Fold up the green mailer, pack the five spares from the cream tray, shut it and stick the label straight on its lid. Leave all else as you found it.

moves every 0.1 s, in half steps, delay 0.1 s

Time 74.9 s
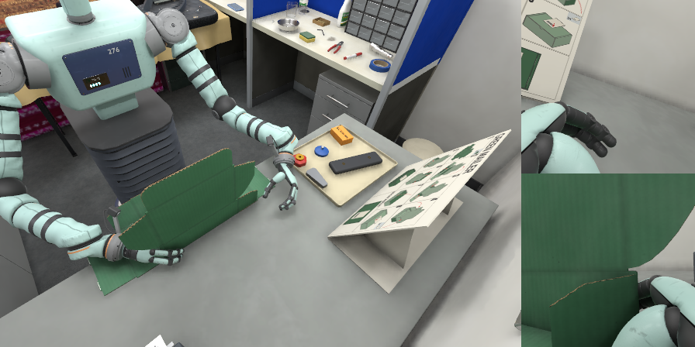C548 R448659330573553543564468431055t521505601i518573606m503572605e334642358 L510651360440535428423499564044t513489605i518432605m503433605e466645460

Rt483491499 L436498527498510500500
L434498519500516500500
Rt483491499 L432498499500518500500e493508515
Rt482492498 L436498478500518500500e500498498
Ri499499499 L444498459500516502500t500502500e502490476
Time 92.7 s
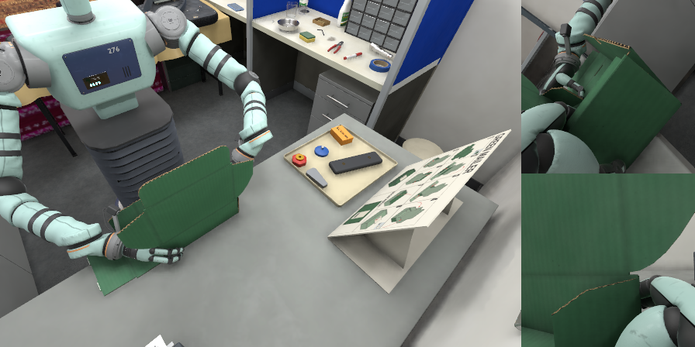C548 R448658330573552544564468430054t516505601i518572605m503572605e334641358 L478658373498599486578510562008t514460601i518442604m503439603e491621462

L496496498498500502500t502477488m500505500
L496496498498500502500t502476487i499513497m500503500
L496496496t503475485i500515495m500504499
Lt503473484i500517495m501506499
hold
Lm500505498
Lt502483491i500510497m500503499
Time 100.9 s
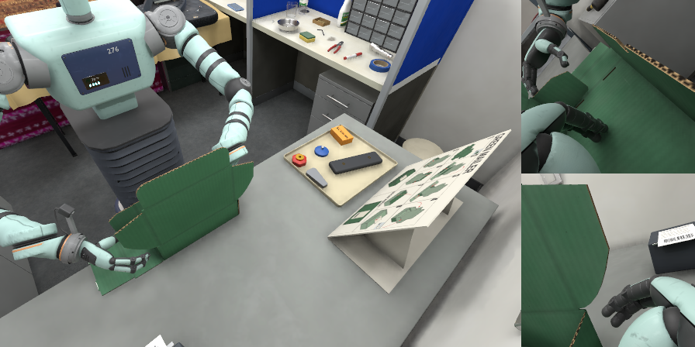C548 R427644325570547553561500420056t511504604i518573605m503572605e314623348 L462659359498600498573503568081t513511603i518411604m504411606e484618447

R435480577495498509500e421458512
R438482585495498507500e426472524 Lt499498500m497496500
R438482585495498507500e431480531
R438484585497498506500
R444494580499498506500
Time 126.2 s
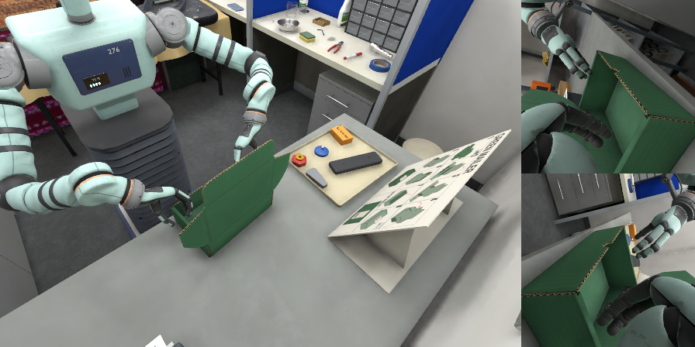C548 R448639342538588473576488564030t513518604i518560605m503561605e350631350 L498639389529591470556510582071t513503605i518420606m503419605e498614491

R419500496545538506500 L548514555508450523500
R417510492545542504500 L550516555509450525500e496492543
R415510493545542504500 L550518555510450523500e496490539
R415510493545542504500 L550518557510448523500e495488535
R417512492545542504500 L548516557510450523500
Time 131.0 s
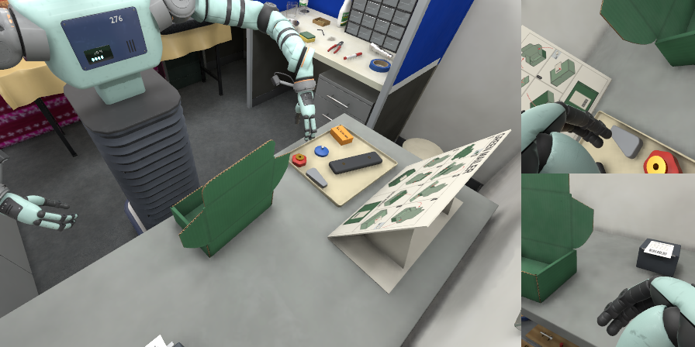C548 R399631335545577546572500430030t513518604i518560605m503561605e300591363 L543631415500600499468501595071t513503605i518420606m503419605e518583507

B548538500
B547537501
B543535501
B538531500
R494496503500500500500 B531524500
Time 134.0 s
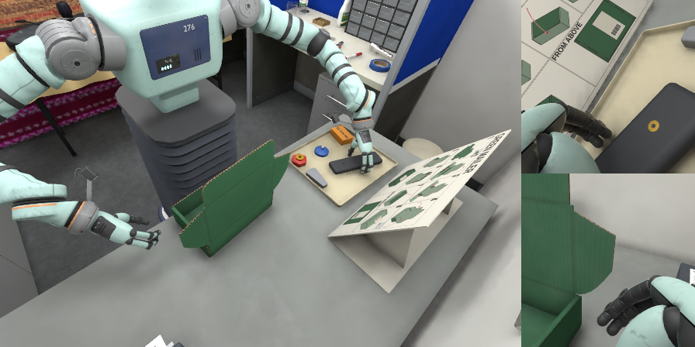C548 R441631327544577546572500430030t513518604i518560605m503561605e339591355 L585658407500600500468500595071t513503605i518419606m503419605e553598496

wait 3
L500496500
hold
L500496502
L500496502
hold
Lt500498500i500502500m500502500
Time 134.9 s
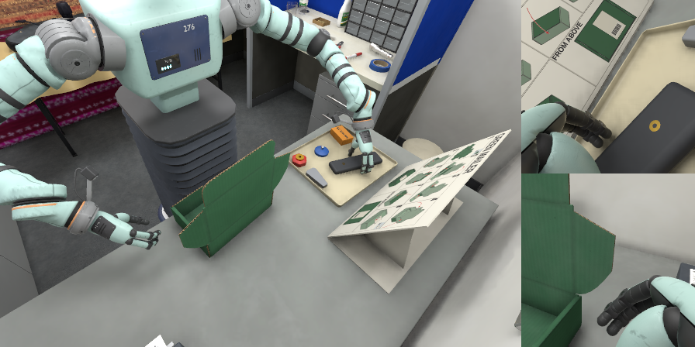C548 R441631327544577546572500430030t513518604i518560605m503561605e339591355 L585657407500600500468500595070t513502605i518420606m503420605e553597496

Lt500496500i500504500m500505500
Lt500496500
Lt500496500i500504500m500505500
Lt500496500i500504500m500505500
Lt500496500i500504500m500505500
Lt500496500i500504500m500505500
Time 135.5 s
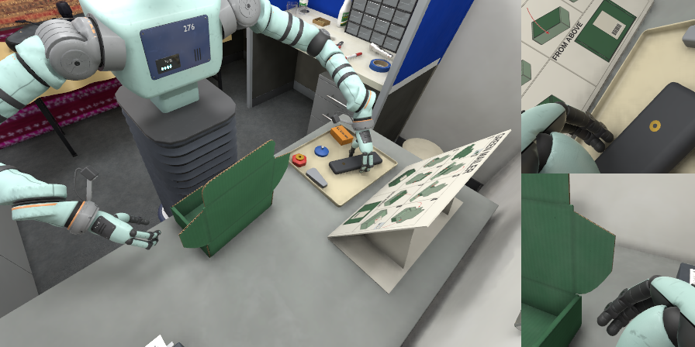C548 R441631327544577546572500430030t513518604i518560605m503561605e339591355 L585657407500600500468500595057t513496605i517426606m503428605e553597496

Lt500496500i500504500m500505500
Lt500496500i500504500m500505500
Lt500496500i500504500m500505500
Lt500501500i500504500m500500499
Li500505500
Lt500494500i500503500m500503500
Lt501483499i500507499m500506500
Lt501474496i500513497m500509498
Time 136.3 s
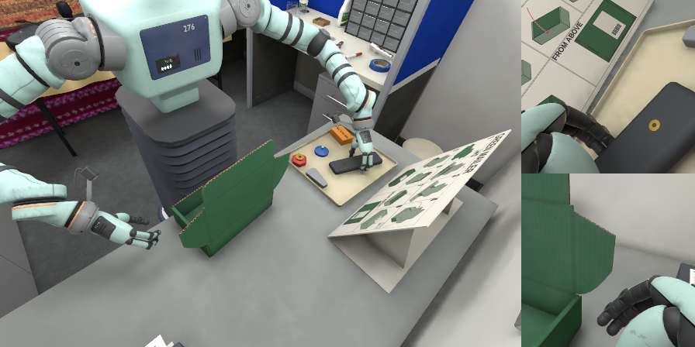C548 R441631327544577546572500430030t513518604i518560605m503561605e339591355 L585657407500600500468500595048t513493605i517433606m503433605e553597496

Lt501474496i500514498m500509498
L498494502t501473495i500516497m500511498
L498478502
L500460500
L500444500
L496430502
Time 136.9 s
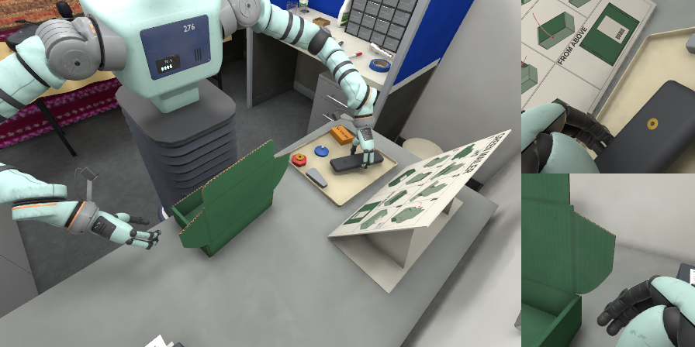C548 R441631327544577546572500430030t513518604i518560605m503561605e339591355 L585652407500600500468500595046t513492605i518433605m503433606e554593497

L492412503
L482406502500498500500
L450428503500494500500
L418456504500490502500
L400478506500488502500
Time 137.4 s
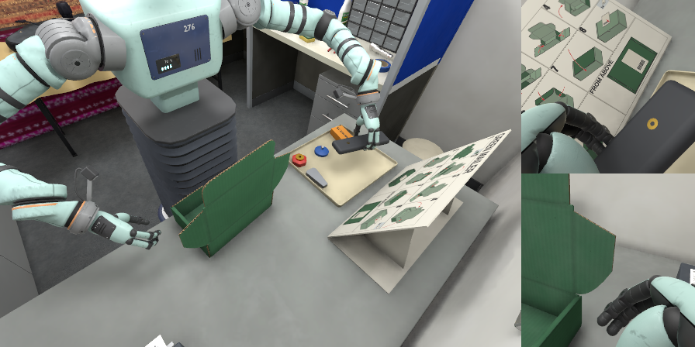C548 R441631327544577546572500431030t513518604i518560605m503561605e339591355 L577632407501600500465501594046t513492605i518433605m503433606e556582502

L394492507500488502500
L392498507500488502500
L392498507500488500500
L392498507500488500500
L392498503502488502500
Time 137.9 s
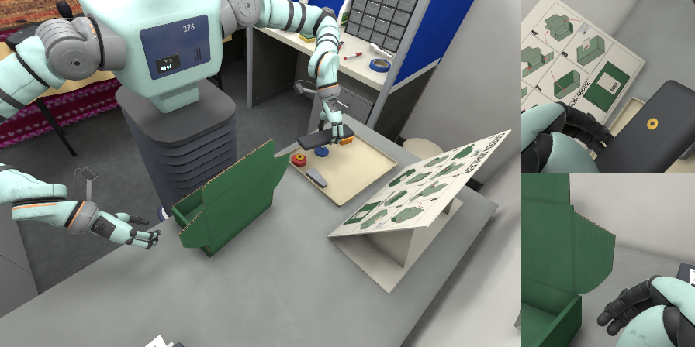C548 R441631327544577546572500431030t513518604i518560605m503561605e339591355 L548630409501600500454501589046t513492605i518433605m503433606e556586501

L393498495502488502500
L396498484500488502500
L400498470500488502500
L405500455500490500500
L412500441500490500500
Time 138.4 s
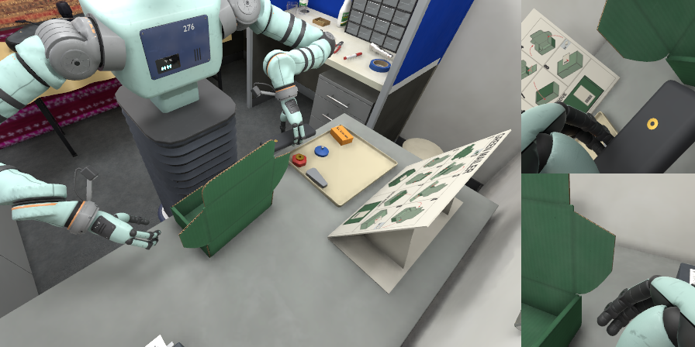C548 R441631327544577546572500430030t513518604i518560605m503561605e339591355 L520631404500600500443500582046t513492605i518433605m503433606e553601476

L419500432500490500500
L423500429500492500500
L425498429500492500500
L427498429500490500500e435510396
L427498429498490500500
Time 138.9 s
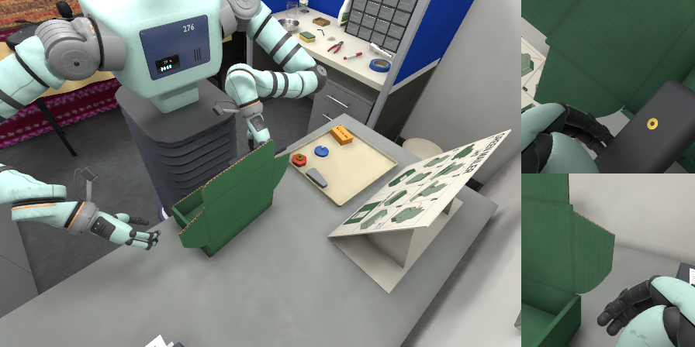C548 R441631327544577546572500430030t513518604i518560605m503561605e339590355 L498632384501600500436500577046t513492605i518433605m503433606e539608442

L427500429498492502500
L429502429498492502500e435480418
L433512434498492500500t502474495i499516497m501511497e448458423
L444524445498492500500e454462440
L467542467e467494475
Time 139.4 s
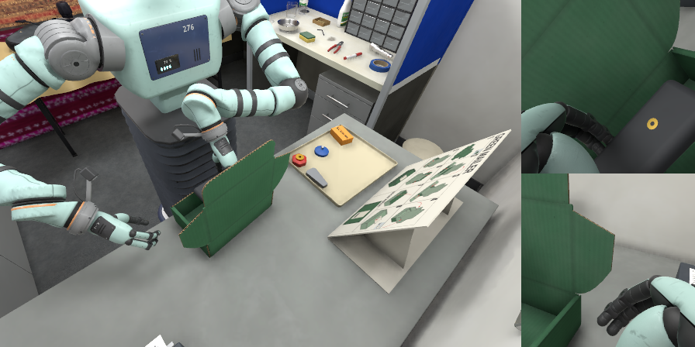C548 R441631327544577546572500430030t513518604i518560605m503561605e339590355 L478635364501600501430500571046t513492605i518433605m504433606e521601420

L489558489
L502564502
L505564506e494532521
L502550504e492528517
L500534502
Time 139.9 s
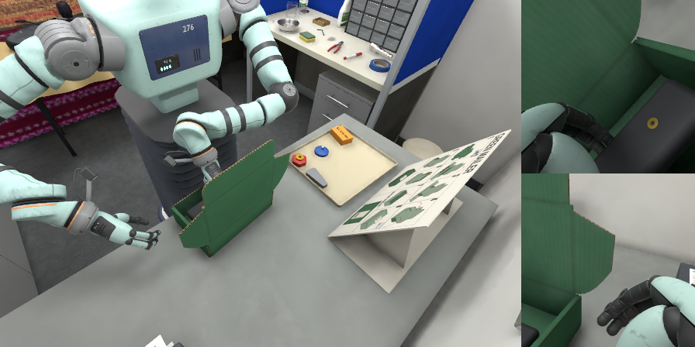C548 R441631327544577546572500431030t513518604i518560605m503561605e339590355 L475652361501600500429500570046t514492605i517433605m504433605e518608423

L500524502
L502518504
L502508504
hold
hold
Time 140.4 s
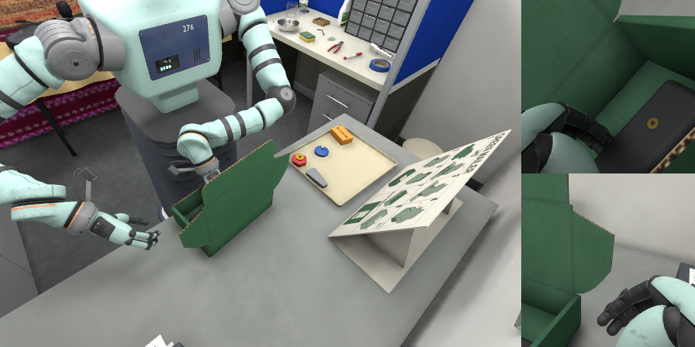C548 R441631327544577546572500430030t513518604i518560605m503561605e339590355 L475657361500600500429500571046t514492605i517433605m504433605e517609424

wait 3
L500498504
hold
hold
L500496504
hold
Lt501480497i500512498m500508498
Lt500493500i500504500m500503500
Lt500501500i500499500m500499500
Lt500501500m500499500
Lt500501500i500498500m500498500
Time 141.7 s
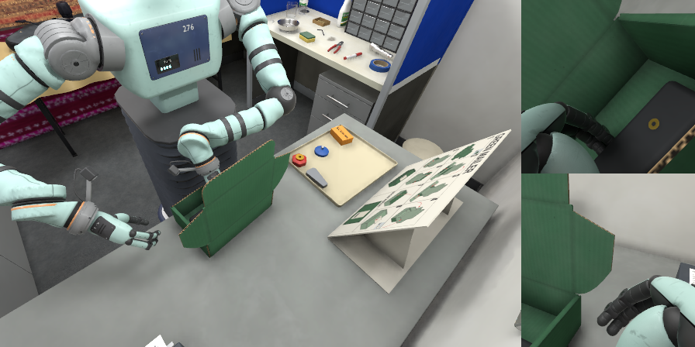C548 R441631327544577546572500430030t513518604i518560605m503561605e339590355 L475657361500600500429500570050t514494605i518432605m504432606e517609424

Lt500501500i500498500m500498500
Lt500504500i500494500m500494500
L500498502t500505500i500493500m500493500
Lt499502500i500495500
hold
L500492502
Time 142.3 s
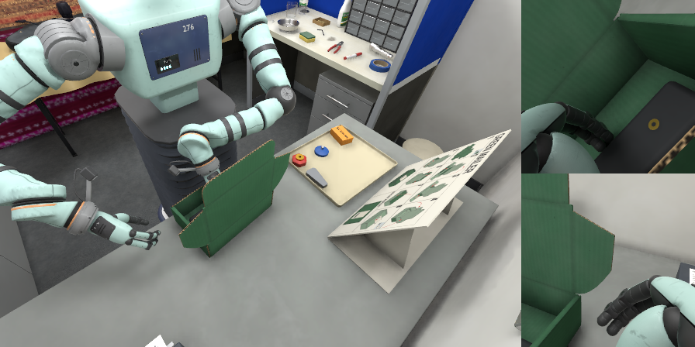C548 R441631327544577546572500430030t513518604i518560605m503561605e339590355 L475658361500600500429500570062t513499605i518424605m504424606e517609424

L500474502t500499500
L500452504
L500434504e505482489
L500426504e507478485
L507424507500504500500
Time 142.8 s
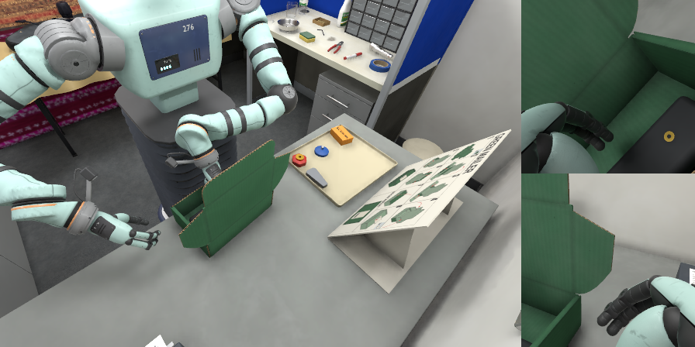C548 R441631327544577546572500431030t513518604i518560605m503561605e339591355 L475646361500600500429500571061t513498605i518424605m504424606e519606422

L516430517500512500500
L534450539502526498500
L554476557502540496500
L563488566502546496500
L563492568502548496500
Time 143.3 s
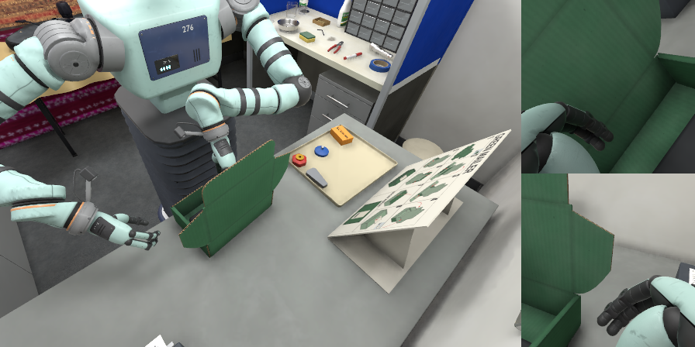C548 R441631327545577546572500431030t513518604i518560605m503561605e339591355 L484633370502600500448501585061t513498605i518424605m504424606e536602433

L561494566502548496500
L561494566502548496500
L561492566502548498500
L563494566502548498500
L567494568502548498500
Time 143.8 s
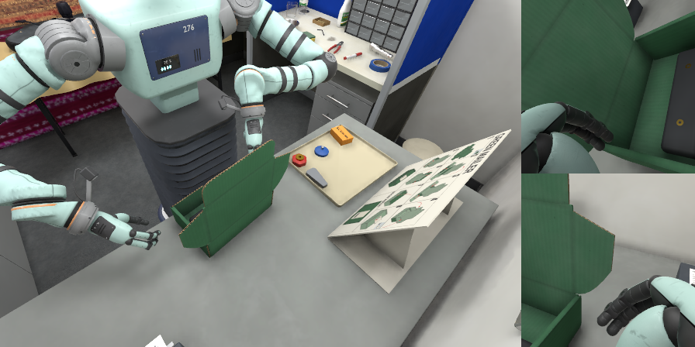C548 R441631327545577546572500430030t513518604i518560605m503561605e339591355 L501632388505600499491501600061t513498605i518424605m504424606e555595464

L571494567502546498500
L575496565502538500500
L580496560502530500500
L586496554500520502500
L589496549500510504500
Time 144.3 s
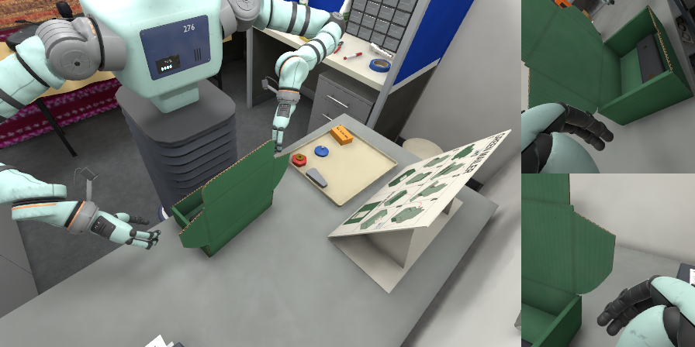C548 R441631327544577546572500430030t513518604i518560605m503561605e339591355 L522631405506600498528500596061t513498605i518424605m504424606e559576495

L593496545502502504500
L593498543502496504500
L591500541500494504500
L589504541502496504500
L576526535502496504500
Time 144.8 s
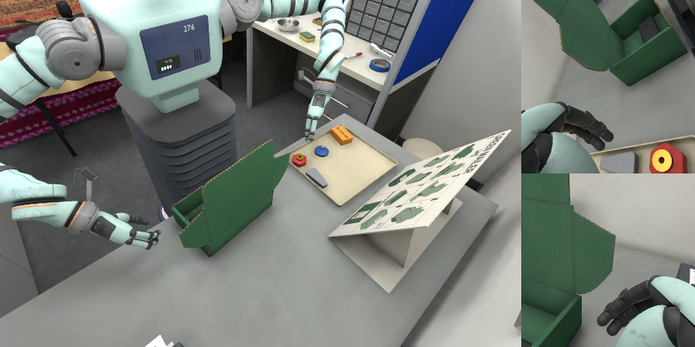C548 R441631327544577546572500430030t513518604i518560605m503561605e339591355 L547631417501600499527501596061t513498605i518424605m504424606e555563509

L557546526
L530550515
L509542507
L500522502
hold
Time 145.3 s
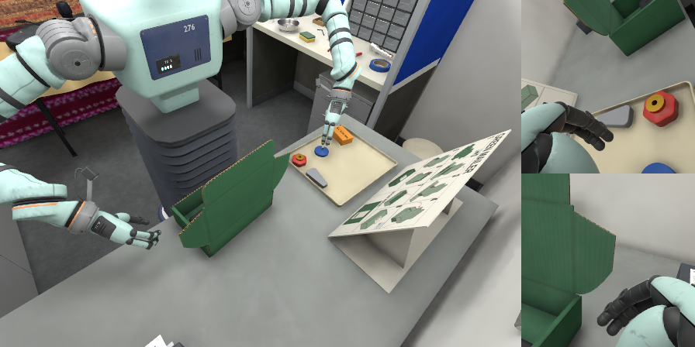C548 R441631327544577546572500430030t513518604i518560605m503561605e339591355 L558642422500600500526500597061t513498605i518424605m504424606e555569509

L498498500500498500500
hold
L498496502
L498500502t500503500i500496500m500497500
L498518502
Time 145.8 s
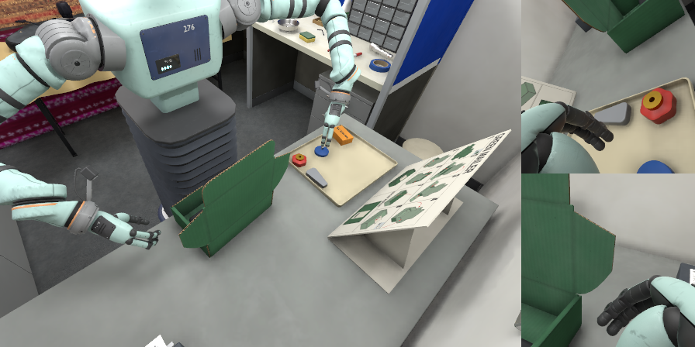C548 R441631327544577546572500431030t513518604i518560605m503561605e339591355 L558642422500600500525500597061t513498605i518424605m504424606e555569509

L498534500t500503500
L498540500
L498538502
L500532502
L498526502
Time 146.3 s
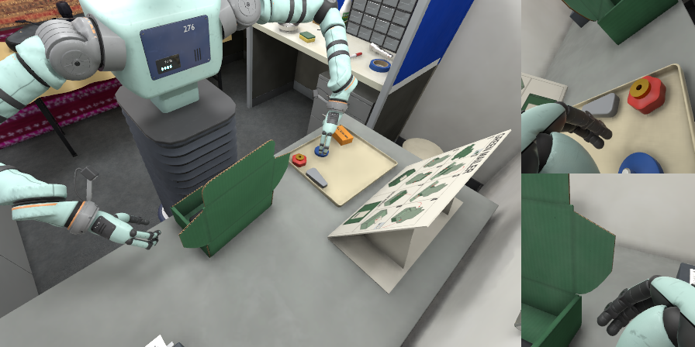C548 R441631327544577546572500430030t513518604i518560605m503561605e339591355 L558652422500600500525500597068t513501605i518420606m504421606e556576507

L498524502
L498520502
hold
L498500500
hold
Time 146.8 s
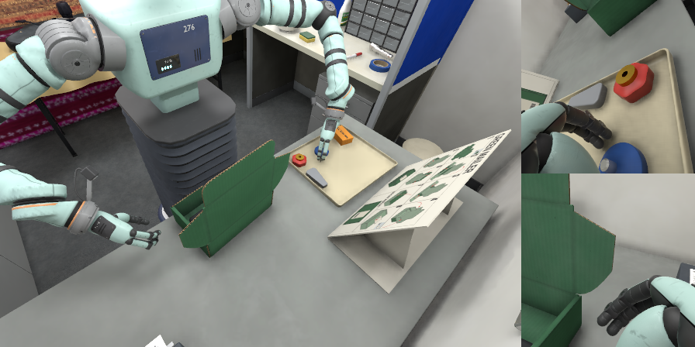C548 R441631327544577546572500430030t513518604i518560605m503561605e339591355 L558658422500600500525500597068t513501605i518420606m504421606e555579507

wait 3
Lt500496500i500504500m500505500
hold
Lt500496500i500504500
Lt500496500i500504500m500505500
Lt500496500i500504500m500505500
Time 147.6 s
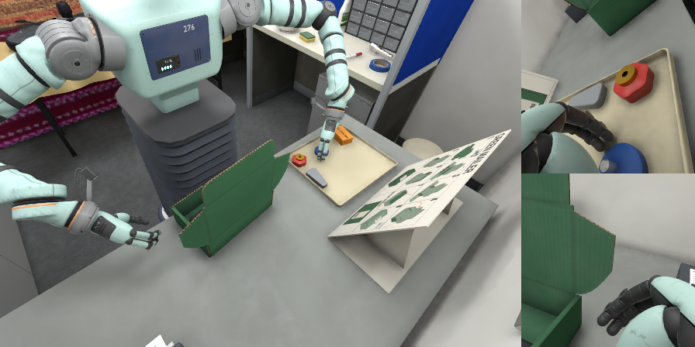C548 R441631327544577546572500430030t513518604i518560605m503561605e339591355 L558658422500600500525500597059t513497605i518425605m504426606e555579507

Lt500496500i500504500m500505500
Lt500496500i500504500m500505500
Lt500496500i500504500m500505500
Lt500496500i500505500m500505500
Lt500496500i500505500m500506500
